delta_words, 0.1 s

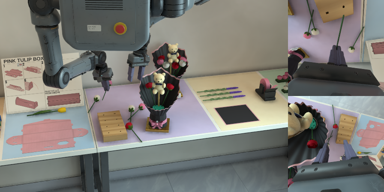R -35 948 1824, -16 98 -8, -81 -18 -55, 48. L -190 1083 1964, 17 96 20, -97 12 23, 2. Base. Camera 1227, 0 50 87, 100 -1 0

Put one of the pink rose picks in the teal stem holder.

R left 8 down 1 near 40 tipaway 3 cw 3 tipleft 12 L right 19 up 12 near 46 tipaway 6 cw 14 tipright 5 close 2 B500500500
